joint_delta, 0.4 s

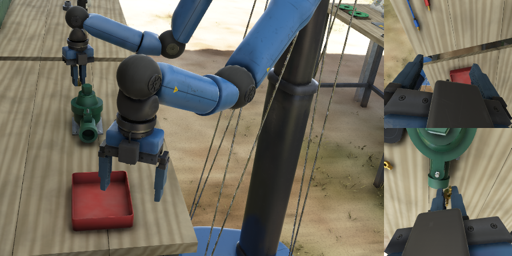R joints 20 17 94 0 -110 -114, 502 -369 121, 0 0 -100, 100 7 0, 16. L joints 24 47 69 0 -114 28, 628 458 269, 3 1 -100, 78 -62 1, 94. Torso joints 803. Camera 910 1146 810, -44 -76 -48, -89 45 9

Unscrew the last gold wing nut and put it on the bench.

R521517448504537815484
